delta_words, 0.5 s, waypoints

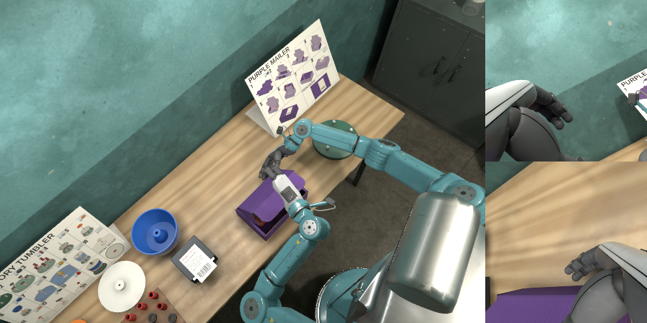R -39 1177 535, -41 20 -89, -45 80 39, 92, tips 15 -6 124, 21 101 125, 4 100 125. L -2 1001 450, -24 70 67, 57 66 -49, 51, tips 15 -14 124, 21 -80 125, 4 -80 125. Base. Camera 2067, -10 89 45, 99 11 0

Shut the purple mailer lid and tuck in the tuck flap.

R right 0 tipaway 0 close 1t498500500i500500500m500500500 L right 4 down 1 away 3 tipleft 1 open 1t500500500i500500500m500500500 B500500500
